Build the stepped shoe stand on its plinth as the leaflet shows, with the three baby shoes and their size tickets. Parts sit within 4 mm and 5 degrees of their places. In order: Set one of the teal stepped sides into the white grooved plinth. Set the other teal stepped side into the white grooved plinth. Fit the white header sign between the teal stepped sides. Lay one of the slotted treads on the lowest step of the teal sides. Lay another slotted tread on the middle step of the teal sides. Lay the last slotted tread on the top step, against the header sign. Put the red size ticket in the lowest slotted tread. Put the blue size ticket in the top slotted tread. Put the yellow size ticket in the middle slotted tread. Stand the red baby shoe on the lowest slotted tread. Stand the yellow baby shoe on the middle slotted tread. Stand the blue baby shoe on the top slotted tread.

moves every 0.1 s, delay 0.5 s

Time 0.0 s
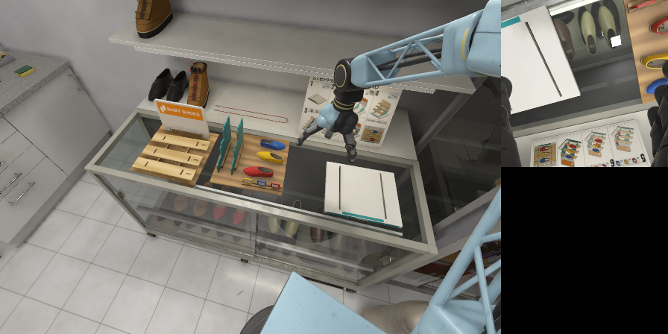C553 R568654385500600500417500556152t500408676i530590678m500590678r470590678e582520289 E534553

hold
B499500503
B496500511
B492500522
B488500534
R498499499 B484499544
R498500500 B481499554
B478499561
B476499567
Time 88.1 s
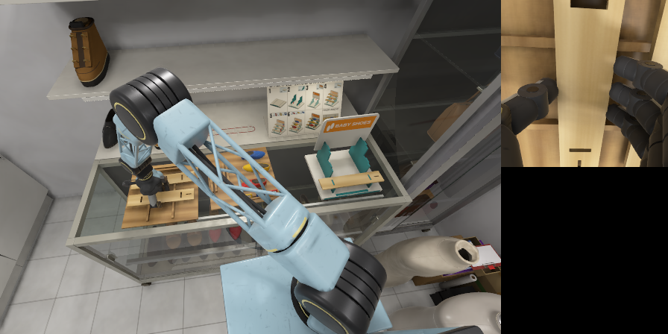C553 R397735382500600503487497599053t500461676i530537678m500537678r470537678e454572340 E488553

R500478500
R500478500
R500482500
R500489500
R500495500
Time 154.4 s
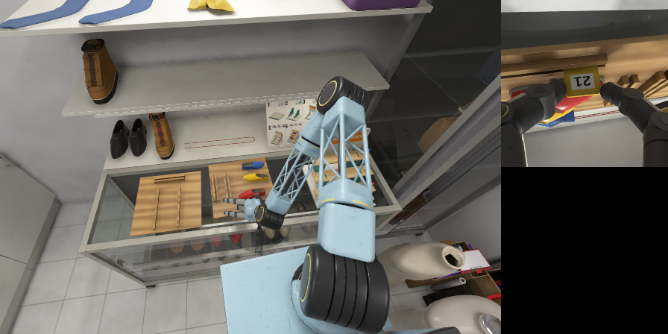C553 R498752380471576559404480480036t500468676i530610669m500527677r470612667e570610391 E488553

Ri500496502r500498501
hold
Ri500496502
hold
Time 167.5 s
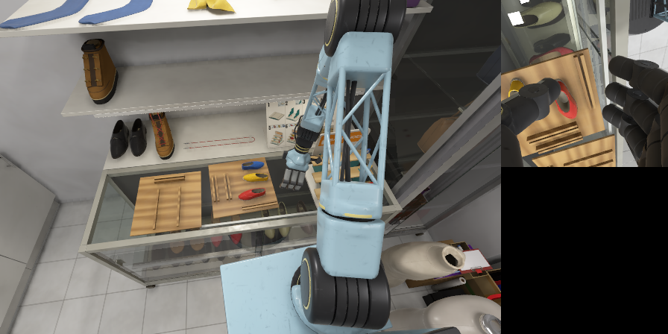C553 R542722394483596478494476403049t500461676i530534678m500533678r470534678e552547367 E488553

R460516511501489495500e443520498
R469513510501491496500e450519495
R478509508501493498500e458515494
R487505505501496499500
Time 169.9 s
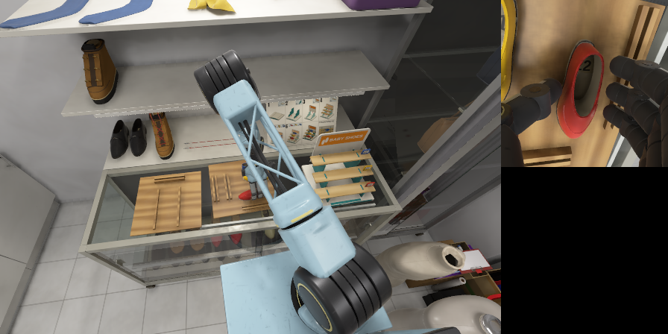C553 R509754400507597476528475407048t500463676i530534678m500534678r470534678e486581372 E488553

Rt500507500i500493500m500493500r500493500
Rt500510500i500490500m500490500r500490500
Rt500512500i500489500m500489500r500489500
Rt500508500i500493500m500493500r500493500
Rt500502499i500500499m500501500r500501500
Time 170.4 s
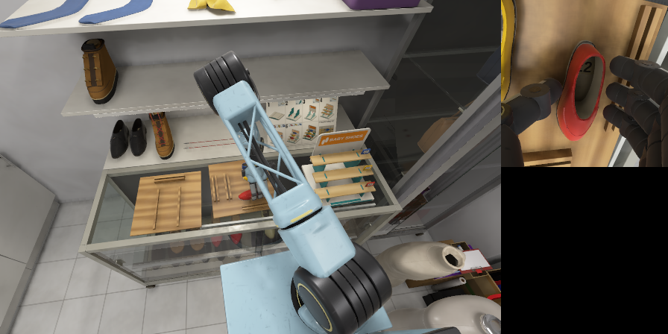C553 R509755400507597477528476407048t500463676i530534678m500534678r470534678e486582372 E488553

Rt500506497i500499499m500499499r500500499
Rt500508496i500498498m500498498r500499498
hold
Rt500509498i500494499m500494499r500494499
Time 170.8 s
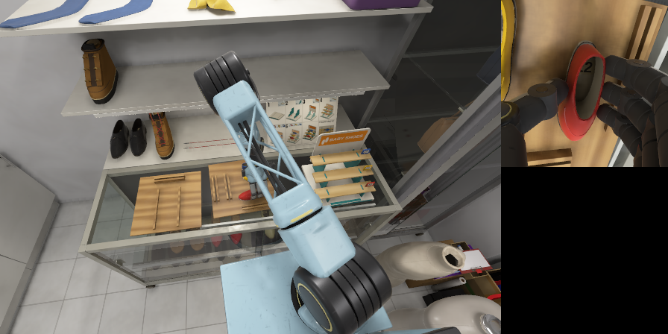C553 R509755400507597477528476407032t500471676i530526679m500526678r470526678e486582372 E488553

R500496500
R500490500r500494499
R500483500
R501479500m500494499
R500478500
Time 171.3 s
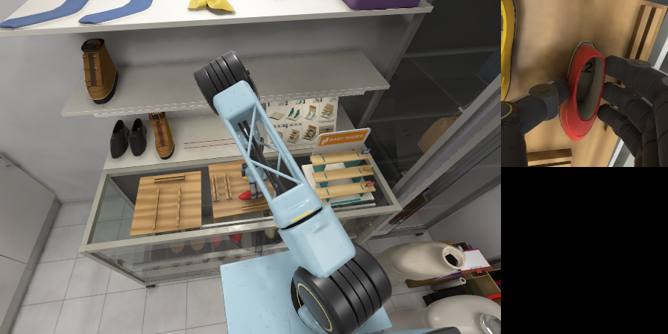C553 R509755400507597476528476407031t500473675i530526678m500527678r470527677e486582372 E488553

R500479500
R500486499t500510497i500495499m500494498r500495499
R500494500
hold
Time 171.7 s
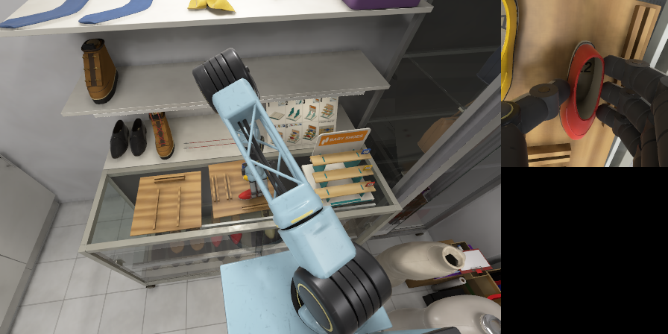C553 R509751400507597477528476407029t500473676i530525678m500526678r470525678e485579371 E488553

hold
R501499499
R505497496500503500500
R510494493500507500500
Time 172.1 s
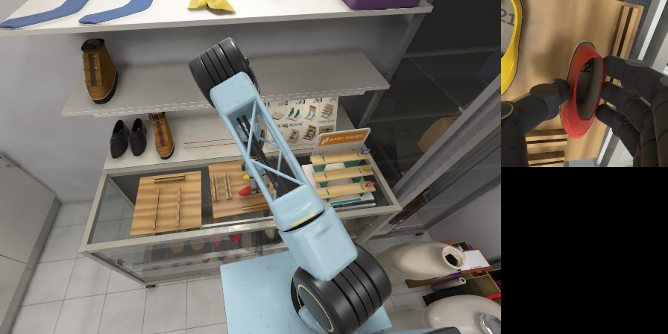C553 R509743401507597477528476407029t500473676i530525678m500525678r470525678e485572367 E488553

R517490488500513500500
R522487485499517500500
R528486484499522501500
R533486485499525501500
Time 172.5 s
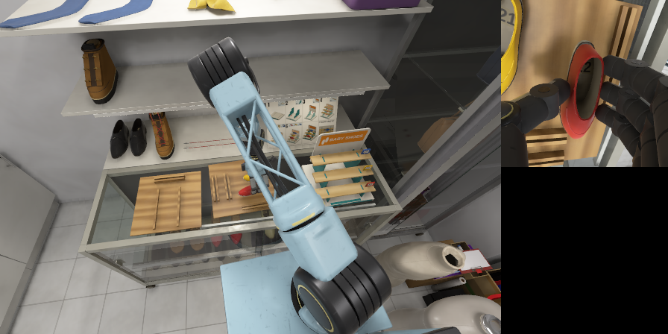C553 R509743400507597477528476407029t500473676i530524678m500525678r470524678e485572367 E488553

R538485485498529501500e536483508
R540485486498533501500e540484508
R540486488498535501500
R539488489498534501500
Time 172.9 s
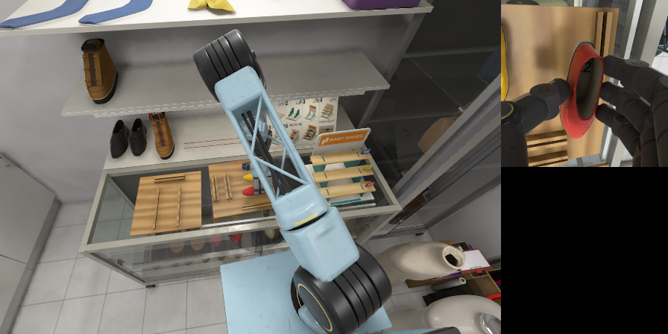C553 R515739396503597476512475404029t500473676i530524678m500525678r470524678e489567367 E488553

R538488491499534502500
R538489492499534502500
R538489492499534502500
R536490493499534501500
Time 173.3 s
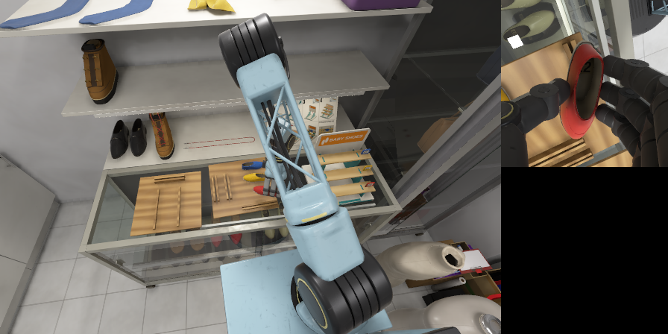C553 R530733389492597475472474408029t500473676i530524678m500525678r470524678e504561370 E488553

R536491494499534501500
R536492494500534502500
R537492495501534502500
R537493495500534502500
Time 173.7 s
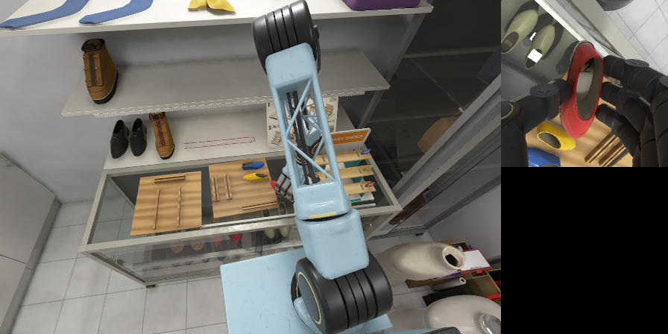C553 R546728385478596482431472433029t500473676i530524678m500525678r470524678e521556372 E488553

R536493496500534501500
R536494497501534501500
R538495498501534501500
R539495498501534501500
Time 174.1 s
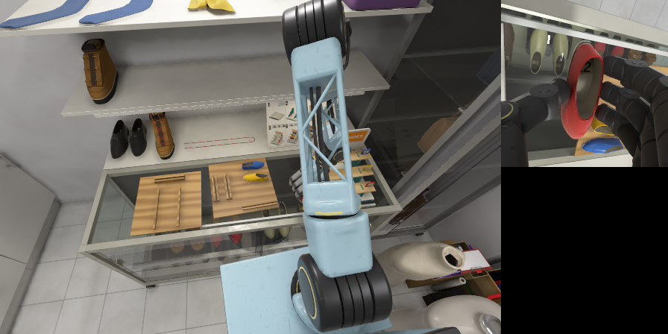C553 R561724383470595494408470475029t500473676i530524678m500525678r470524678e535553372 E488553

R539496501501534501500
R540498503502534501500
R541501505502533501500
R540504507501532500500
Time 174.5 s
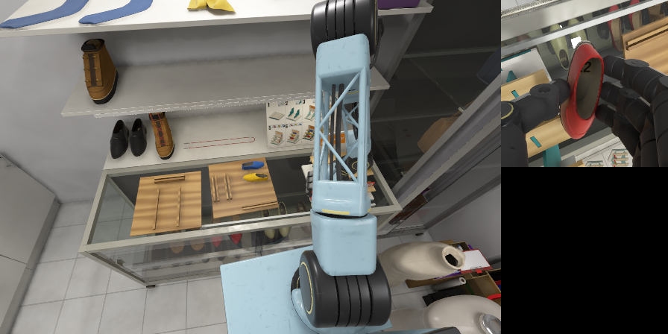C553 R576721381469595510408468522029t500473676i530524678m500525678r470524678e549550370 E488553

R535507510501528500500
R530510512501524499500
R523513513501519499500
R516515513501514499500
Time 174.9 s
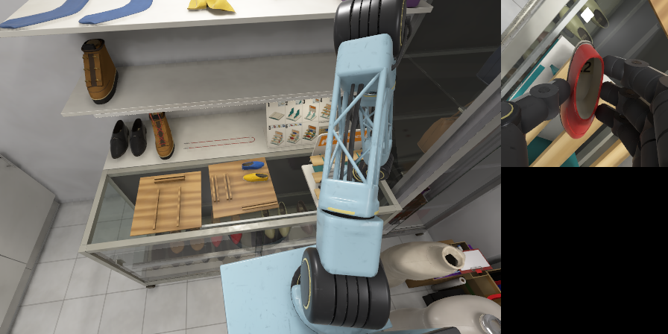C553 R593720382477594525430466563029t500473676i530524678m500525678r470524678e560550368 E488553

R509517512501508499500
R503519511501504500500
R500519509
R499517507
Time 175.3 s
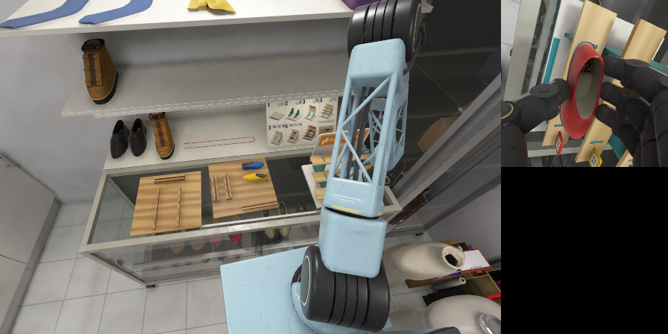C553 R608723386489593534462465586029t500473676i530524678m500525678r470524678e567553369 E488553

R499510503500500499500
hold
hold
hold
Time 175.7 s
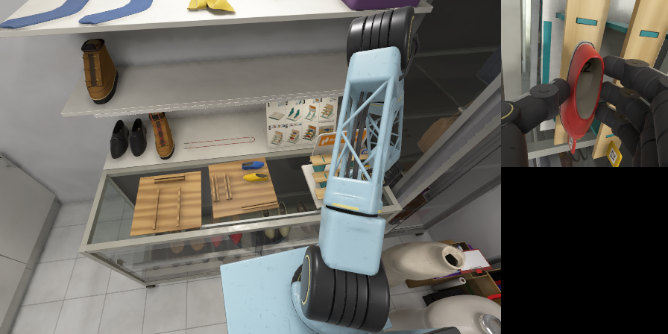C553 R613730391494593536475464590029t500473676i530524678m500525678r470524678e569560374 E488553

R500503500498501499500
R500507500497502498500
R500508500
R500506499
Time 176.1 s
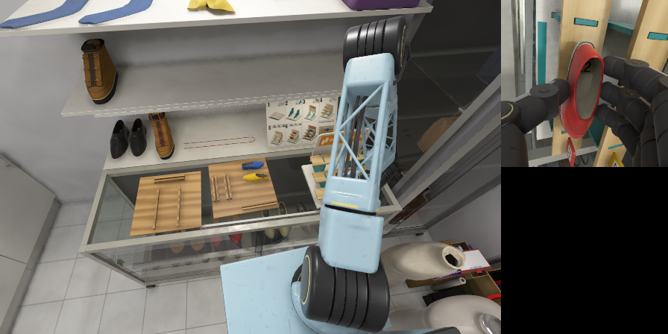C553 R613735393495593536475464590028t500473676i530524678m500525678r470524678e569565376 E488553

R501505499
R500505500
hold
hold
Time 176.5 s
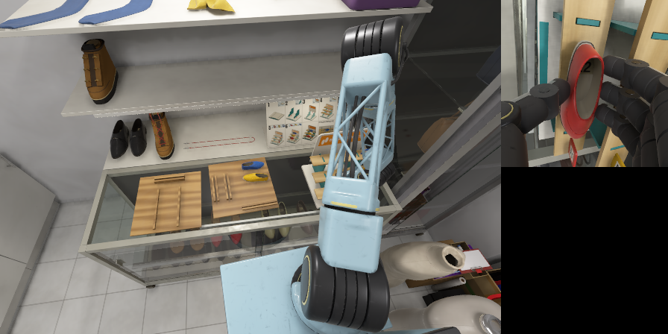C553 R613736393496594534476466591028t500473676i530524678m500525678r470524678e568565377 E488553

hold
Rt500507498i500497499m500495498r500497499
R500500500499500500500t500502500i500499500m500498500r500499500
Rt500499500i500501500m500501500r500501500
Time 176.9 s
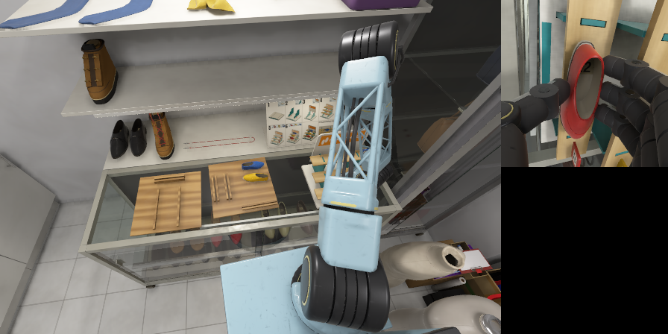C553 R613739393497594534476467591028t500473676i530524678m500525678r470524678e568568378 E488553

hold
Rt500499500i500501500m500501500r500501500
Ri500501500m500501500r500501500
Rt500499500i500502500m500502500r500502500
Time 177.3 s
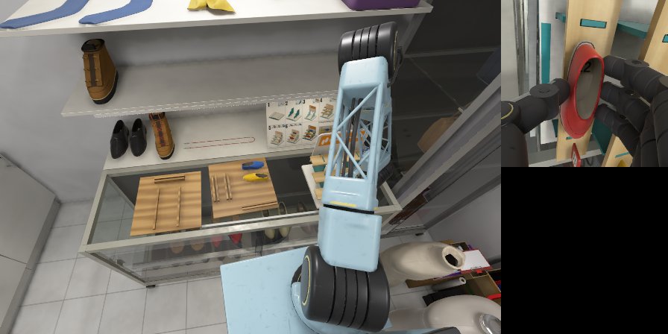C553 R613739393497594534476467591029t500473676i530524678m500525678r470524678e568568379 E488553

Rm500501500
R500500500501500500500
R500500499503500501500m500501500
R501499497506501502500
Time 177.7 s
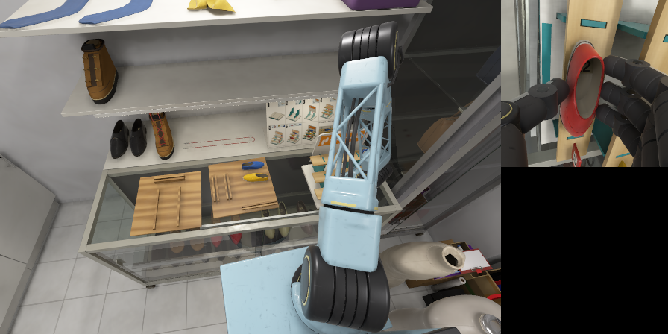C553 R613739393497594533476467592032t500471676i530526678m500526678r470525678e568568378 E488553

R503499496508501503500
R503498496510502503500
R503498497511502503500
R502498496511502504500
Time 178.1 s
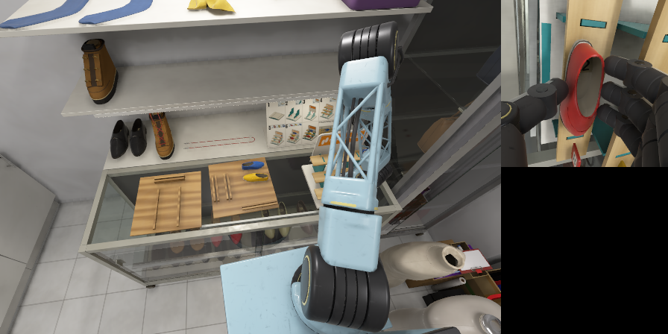C553 R613739393497594533476467591034t500470676i530527678m500528678r470527678e568568378 E488553

R503498496511502504500
R504499496512502504500r500501500
R503499496512501504500
R503498496511501503500
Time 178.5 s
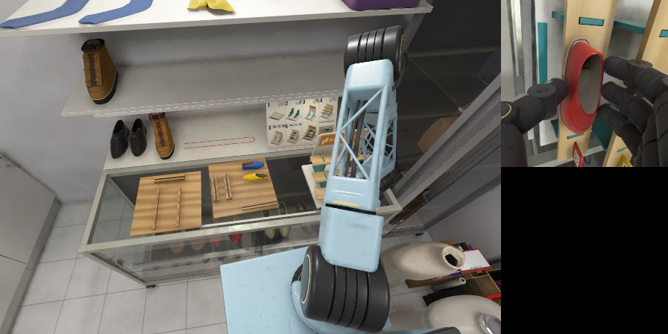C553 R614739392495590543479457588035t500470676i530528678m500528679r470527678e573570378 E488553

R502499497508501503500
R501499498506501502500
R501500499504501501500
Re502504501
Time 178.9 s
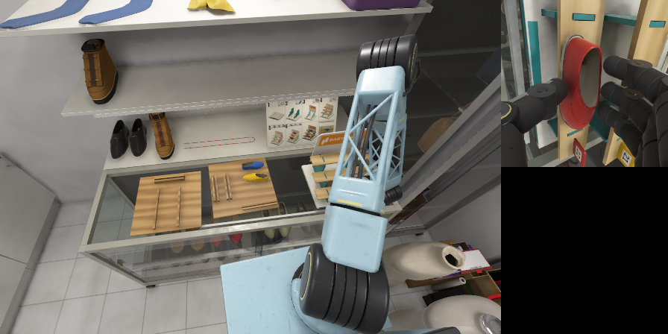C553 R615738391492582557484442580035t500470676i530528678m500528679r470527678e582575378 E488553

R500500500
hold
hold
R504500500
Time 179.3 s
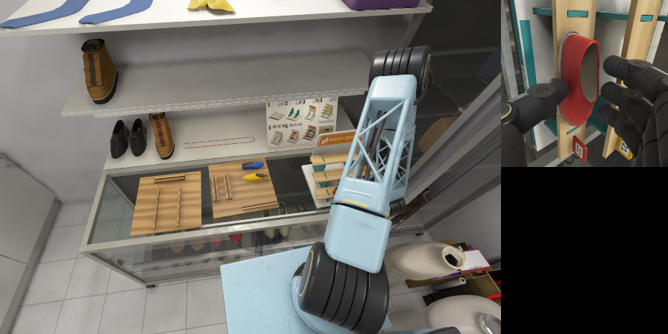C553 R615737390490574567488432573035t500470676i530528678m500528679r470528678e591579376 E488553

R507500501
R506500502
R502500503500500501500
R499500504
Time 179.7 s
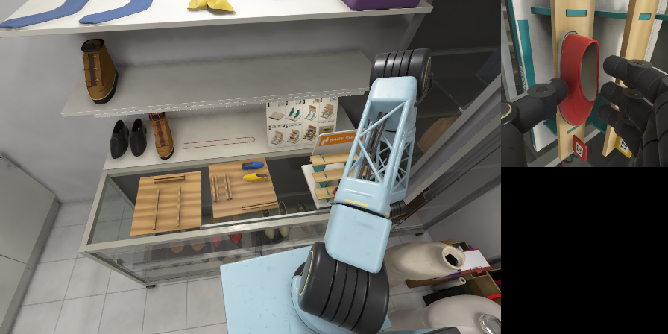C553 R616737389490572568488431572035t500470676i530528678m500528679r470528678e592580376 E488553

R498500505
R498500505
R498500505
hold
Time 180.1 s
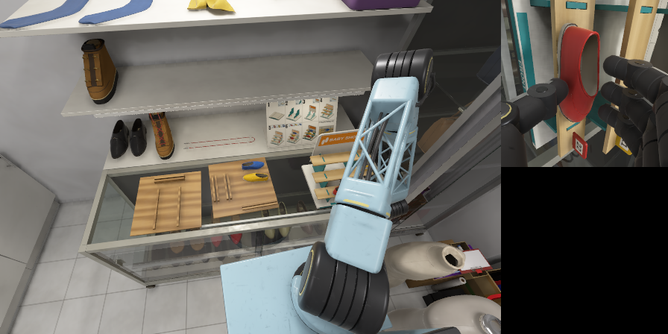C553 R617737390490572568488431571035t500470676i530528678m500528679r470528678e592580376 E488553

hold
hold
R501493493
R500486487500499500500t500499500i500501500m500501500r500501500
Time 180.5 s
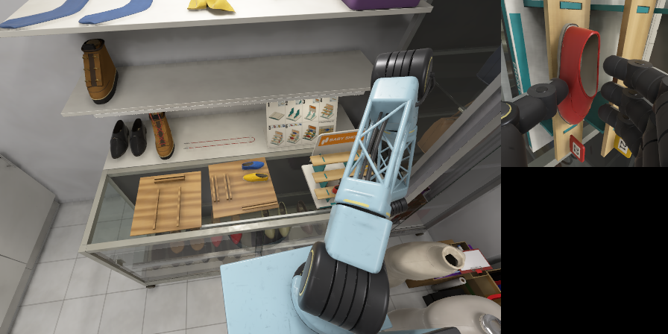C553 R617737392489572568489431571035t500470676i530528678m500528679r470528678e592580376 E488553

R492484485499494499500t500495500i500505500m500504500r500504500
R481487487498488499500t500493500i500507500m500506500r500506500
R470493492497482499500e484492503
R463497497496477499500e476495507
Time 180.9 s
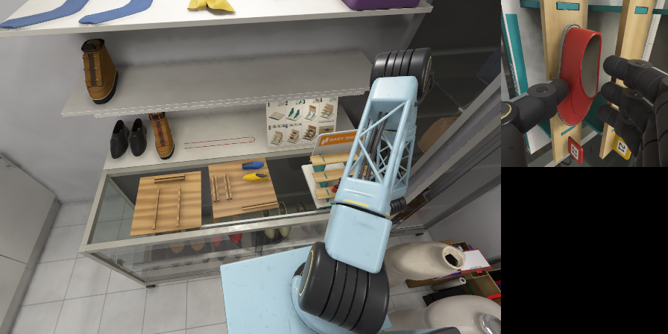C553 R617737393489572568489431571035t500470676i530528678m500528679r470528678e591580376 E488553

R458499502495472498500
R457499505495469497500
R457498507495467497500
R459498509495466497500
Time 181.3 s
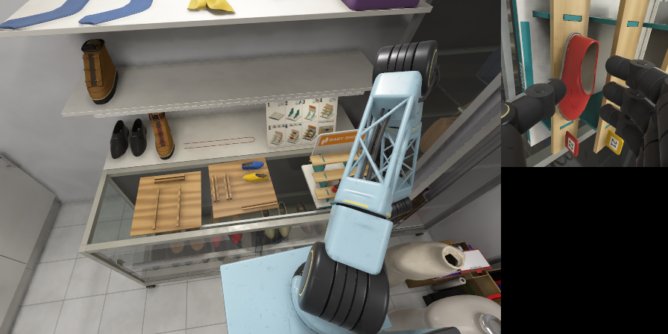C553 R613731387484573566482432571041t500467676i530531678m500531679r470531678e590574375 E488553

R461498510496466496500
R462498511497467495500
R462498512497467495500e451497506
R463498512498467495500e449499505
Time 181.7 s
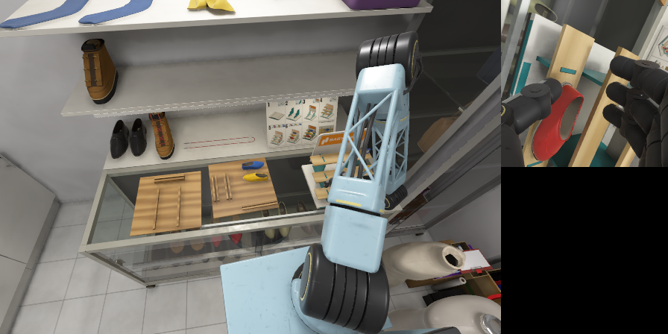C553 R596730387464578552454437563048t500463676i530535678m500534679r470534678e579572377 E488553

R464498513499467494500e450500503
R465498513499467494500e451499500
R464499513500467494500
R464500514501468494500
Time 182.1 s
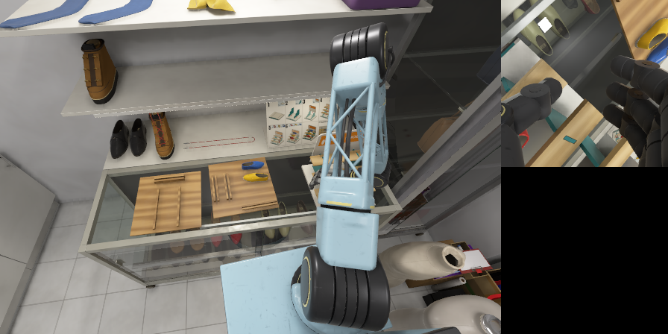C553 R580730390450583526426444537048t500463676i530535678m500534679r470534678e562569380 E488553

R464499515501468494500
R464499515502467495500
R463500516503467495500
R464500517503468495500
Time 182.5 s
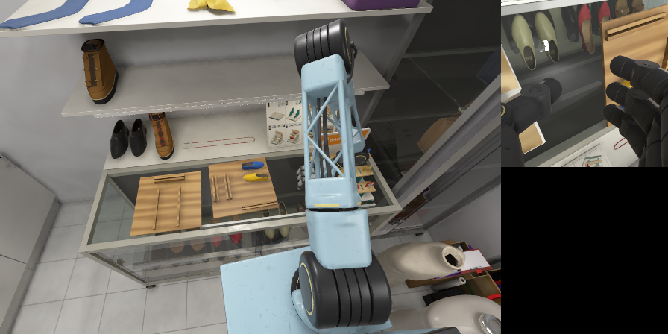C553 R565729395451587500413451498048t500463676i530535678m500534679r470534678e541569382 E488553

R463501518504468496500
R462502519504468496500
R463503520505468497500
R463504522505469498500
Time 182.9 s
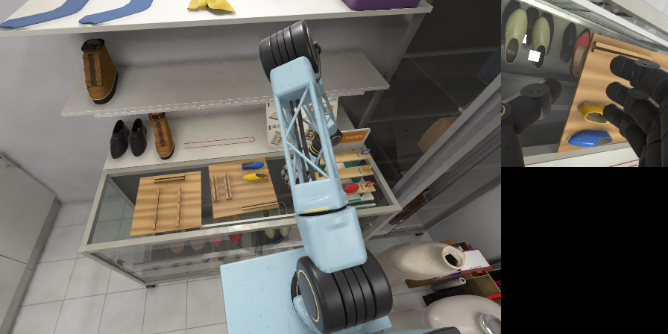C553 R550729401463591480421458456048t500463676i530535678m500534679r470534678e521569380 E488553

R466506523505472498500
R470507523505476498500
R475507521504480499500
R480506519503484500500
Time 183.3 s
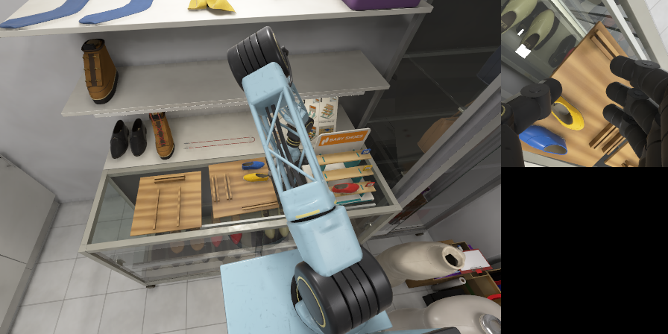C553 R536729408481594471448465422048t500463676i530535678m500534679r470534678e504571376 E488553

R485505515502488500500
R490504510502492500500
R495502504
hold
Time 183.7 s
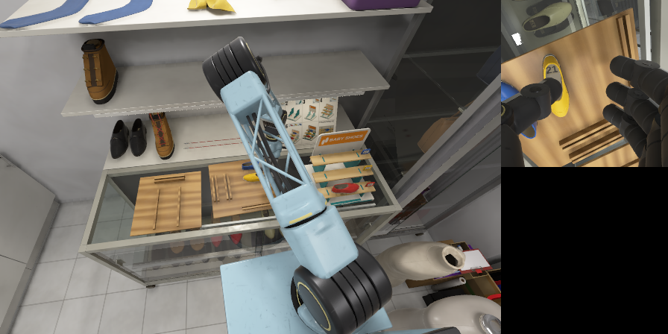C553 R522732418495596473484472405048t500463676i530535678m500534679r470534678e491575372 E488553

hold
hold
R500509500
R500518500
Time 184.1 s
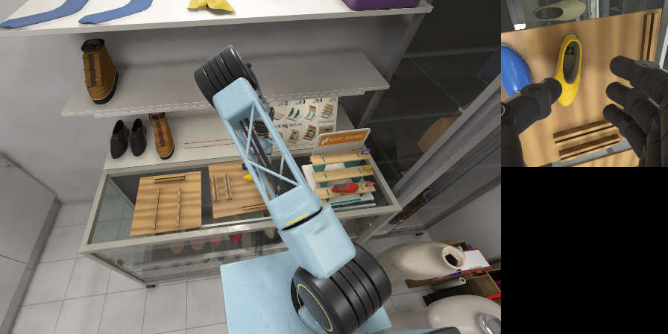C553 R515734424501597475502475403048t500463676i530535678m500534679r470534678e487579371 E488553

R501527499
R501529500
R501526499
R500520500
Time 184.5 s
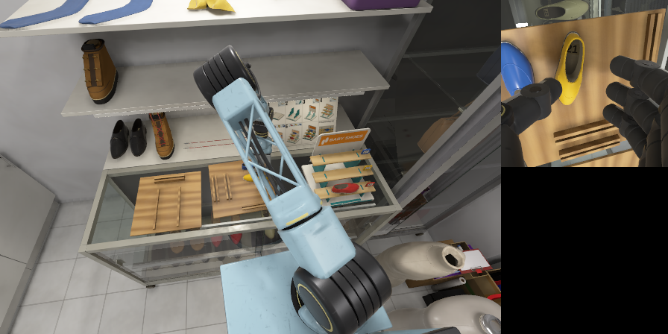C553 R515734425501597476502476403048t500463676i530535678m500534679r470534678e487579371 E488553

R500516500
R500515500e504509505
R500514500
R500511500
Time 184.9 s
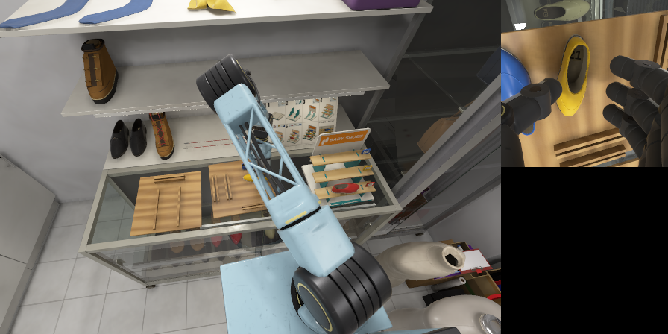C553 R515744424501597475502475403048t500463676i530535678m500534679r470534678e487586375 E488553

R500507500
hold
hold
hold
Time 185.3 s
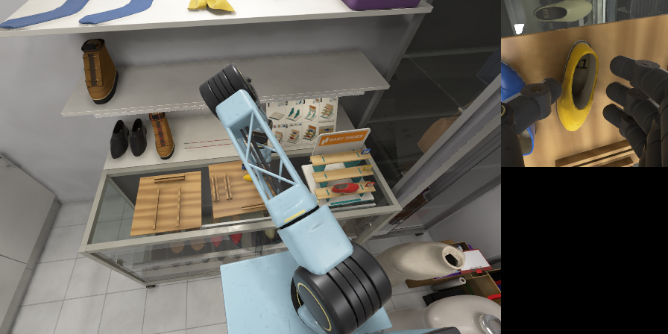C553 R515752424501597475502475403048t500463676i530535678m500534679r470534678e487592377 E488553

Rt500504500i500496500m500495500r500497500
Rt500508500i500492500m500492500r500493500
Rt500511500i500489500m500489500r500490500
Rt500512500i500489500m500488500r500488500
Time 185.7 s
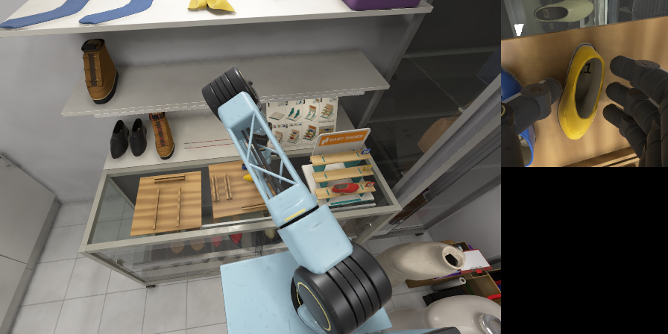C553 R515755425501597476502476403048t500463676i530535678m500534679r470534678e488594378 E488553

Rt500508500i500494500m500494500r500489500
Rt500502499i500499499m500497499r500500499
Rt500506498i500498499m500496498r500500499
Rt500510496i500496498m500495497r500498498
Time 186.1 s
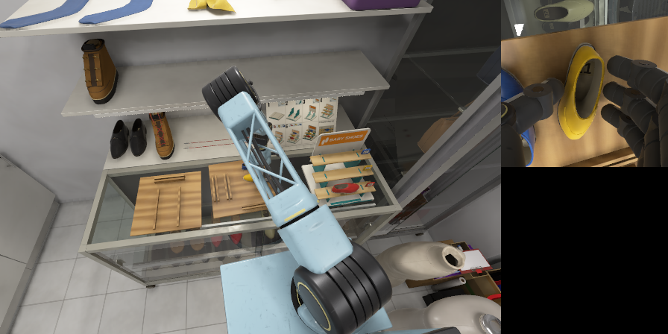C553 R515755425501597476502476403039t500467676i530530678m500529679r470530678e488594378 E488553

Rt500512496i500494499m500494498r500496499
Ri500495498r500495499
Ri500495499m500493498
hold
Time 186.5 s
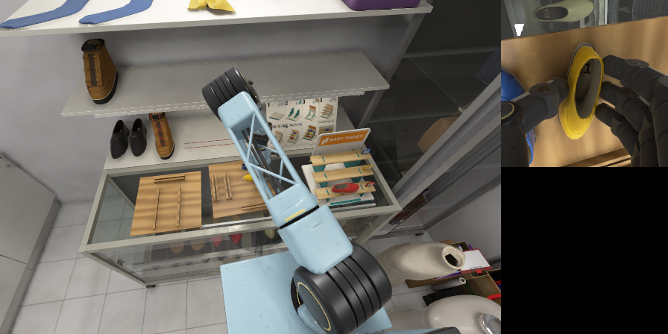C553 R515755425501597476502476403031t500471677i530525679m500525679r470525678e488594378 E488553

R500496500
R500491499
R500484499
R500478500
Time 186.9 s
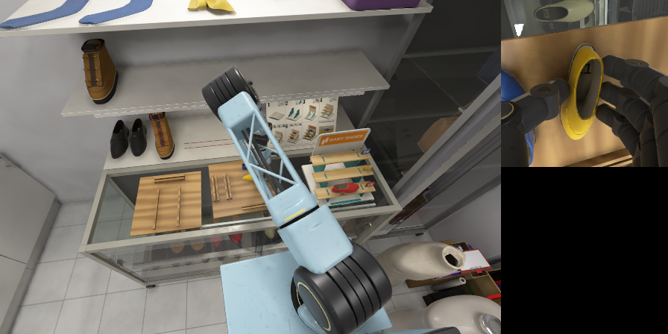C553 R515755425501597476502476403028t500473676i530524678m500525678r470525678e488594378 E488553

R500476501
R501479500
R500486500
R500493500
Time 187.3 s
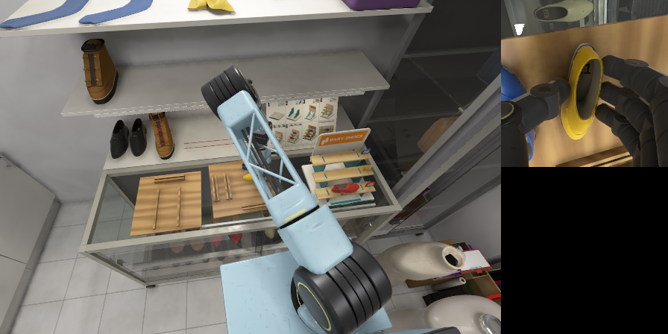C553 R515753424501597476502476403028t500473676i530524678m500524678r470524678e488593377 E488553

hold
hold
R500500500
R502498498500502500500
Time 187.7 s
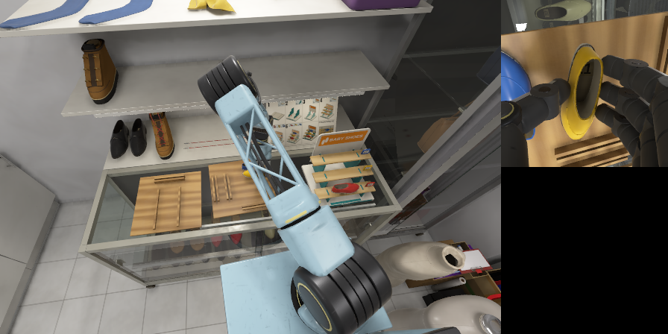C553 R515744425500597476502476403028t500473676i530524678m500524678r470524678e487586375 E488553

R507494494500506500500
R513490489500510500500
R519486484499514501500
R524482481499519501500
R530479481499523500500
